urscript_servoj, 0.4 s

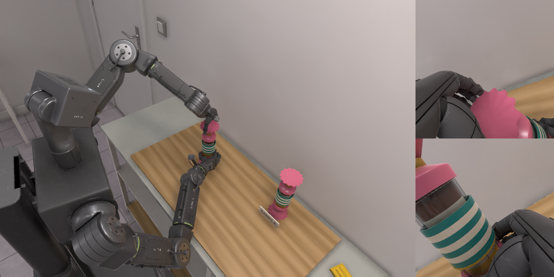R joints 32 5 -57 84 -15 -30 124, 566 162 78, 27 92 -30, 96 -28 0, 56, tips 13 8 105, 17 77 108, 3 76 105, -11 75 102, -23 76 91. L joints 131 24 -134 101 86 -70 106, 569 163 239, -1 0 -100, -80 -60 1, 75, tips 13 6 104, 18 -83 105, 3 -80 105, -11 -77 102, -24 -77 91. Torso joints 716. Base. Camera 134 -605 1016, 35 63 -69, 89 -45 4
servoj([0.5652, 0.0789, -0.9985, 1.4626, -0.2576, -0.5282, 2.1724]) # right
rq_move(79) # right
set_thumb([0.013, 0.008, 0.105]) # right
set_index([0.017, 0.077, 0.108]) # right
set_middle([0.003, 0.076, 0.105]) # right
set_ring([-0.011, 0.075, 0.102]) # right
set_little([-0.023, 0.076, 0.091]) # right
servoj([2.2818, 0.4262, -2.3340, 1.7592, 1.4962, -1.2176, 1.8517]) # left
rq_move(19) # left
set_thumb([0.013, 0.006, 0.104]) # left
set_index([0.018, -0.083, 0.105]) # left
set_middle([0.003, -0.080, 0.105]) # left
set_ring([-0.011, -0.077, 0.102]) # left
set_little([-0.024, -0.077, 0.091]) # left
set_torso([0.716])
set_base([0.000, 0.000, 0.0000])

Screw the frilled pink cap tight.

servoj([0.5687, 0.0810, -1.0000, 1.4650, -0.2509, -0.5317, 2.1714]) # right
rq_move(125) # right
set_thumb([0.013, 0.024, 0.103]) # right
set_index([0.018, 0.076, 0.108]) # right
set_middle([0.003, 0.067, 0.104]) # right
set_ring([-0.011, 0.074, 0.102]) # right
set_little([-0.023, 0.076, 0.092]) # right
servoj([2.1325, 0.7926, -2.1204, 1.8011, 1.5413, -0.8238, 0.6571]) # left
rq_move(72) # left
set_thumb([0.013, -0.017, 0.105]) # left
set_index([0.017, -0.069, 0.106]) # left
set_middle([0.003, -0.076, 0.105]) # left
set_ring([-0.010, -0.073, 0.102]) # left
set_torso([0.715])
set_base([0.000, 0.000, -0.0001])
